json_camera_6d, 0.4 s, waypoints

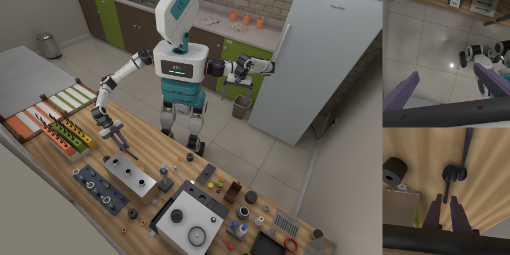R -401 124 1161, 44 80 40, 59 -59 55, 20. L 262 -169 1171, -4 66 75, -97 -20 13, 128. Base. Camera 1016, 4 -66 -75
{"right": {"position": [-0.401, 0.124, 1.161], "rotation": [-0.682, 0.008, 0.731, 0.585, -0.593, 0.552], "gripper": 0.020}, "left": {"position": [0.262, -0.169, 1.171], "rotation": [-0.238, 0.719, -0.653, -0.971, -0.203, 0.130], "gripper": 0.128}, "base": [0.000, 0.000, 0.000]}

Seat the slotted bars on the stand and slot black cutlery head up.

{"right": {"position": [-0.402, 0.143, 1.183], "rotation": [-0.687, 0.002, 0.727, 0.585, -0.593, 0.554], "gripper": 0.000}, "left": {"position": [0.262, -0.169, 1.171], "rotation": [-0.238, 0.719, -0.653, -0.971, -0.203, 0.130], "gripper": 0.128}, "base": [0.000, 0.000, 0.000]}
